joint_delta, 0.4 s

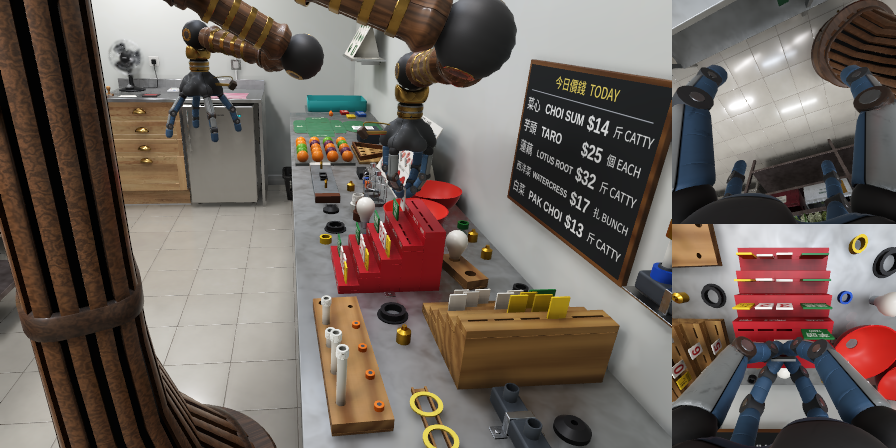R joints 42 72 -105 106 68 -81 47, 614 -135 224, 0 0 -100, 93 36 0, 6, tips 0 -13 178, 11 -1 178, -1 12 178, -13 0 178. L joints -23 63 109 139 -58 -98 -28, 299 503 278, 0 0 -100, 0 -100 0, 195, tips 0 110 179, 110 0 179, 0 -110 179, -110 0 179. Torso joints 620. Base. Camera -86 -1006 602, 46 79 -39, 87 -50 2

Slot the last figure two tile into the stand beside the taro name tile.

R504491495494492511489494t500510494i484506490m505485491r516495490 B500500500
